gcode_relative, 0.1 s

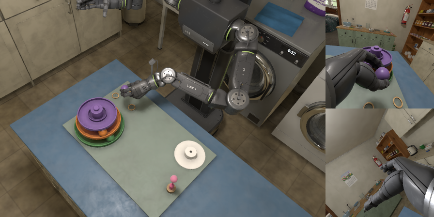R 578 -190 470, 92 40 0, 39 -90 21, 81, tips 13 -10 103, 18 89 104, 3 90 105, -11 90 102, -24 88 86. L 571 -38 150, 20 -77 -60, -98 -18 -10, 30, tips 13 -18 104, 20 -60 105, 5 -61 105, -9 -34 49, -18 -33 45. Base. Camera 1065 539 1076, -47 -34 -81, -68 73 8

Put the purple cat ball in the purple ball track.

T1 G91 G1 X0.0 Y0.4 Z0.0
T2 G91 G1 X18.2 Y10.7 Z0.7 A-0.2 B0.0 C0.9 S15.0
